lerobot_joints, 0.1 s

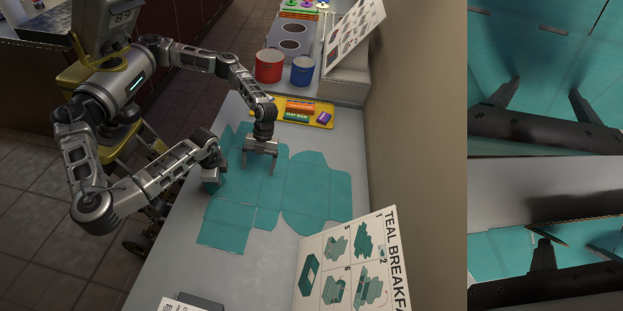R joints 84 49 -83 111 86 -84 52, 429 -160 60, 9 14 -99, -17 98 13, 0. L joints 82 9 -87 61 95 -71 -40, 536 -36 17, 1 -35 -94, 100 1 0, 90. Torso joints 316. Base. Camera 616 -636 753, -18 64 -74, 96 27 0
{"right_j1.pos": 83.7, "right_j2.pos": 49.0, "right_j3.pos": -83.2, "right_j4.pos": 111.2, "right_j5.pos": 86.5, "right_j6.pos": -83.9, "right_j7.pos": 52.3, "right_grip.pos": 0, "left_j1.pos": 81.5, "left_j2.pos": 9.3, "left_j3.pos": -86.9, "left_j4.pos": 61.2, "left_j5.pos": 94.9, "left_j6.pos": -71.4, "left_j7.pos": -39.9, "left_grip.pos": 81, "t1.pos": 316.0, "forward.pos": 0.0, "left.pos": 0.0, "turn_left.pos": 0.0}

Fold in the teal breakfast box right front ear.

{"right_j1.pos": 82.7, "right_j2.pos": 47.6, "right_j3.pos": -83.6, "right_j4.pos": 113.6, "right_j5.pos": 84.9, "right_j6.pos": -83.4, "right_j7.pos": 61.6, "right_grip.pos": 0, "left_j1.pos": 80.1, "left_j2.pos": 8.7, "left_j3.pos": -88.0, "left_j4.pos": 60.7, "left_j5.pos": 94.0, "left_j6.pos": -70.3, "left_j7.pos": -40.2, "left_grip.pos": 82, "t1.pos": 314.9, "forward.pos": 0.1, "left.pos": 0.1, "turn_left.pos": 0.0}
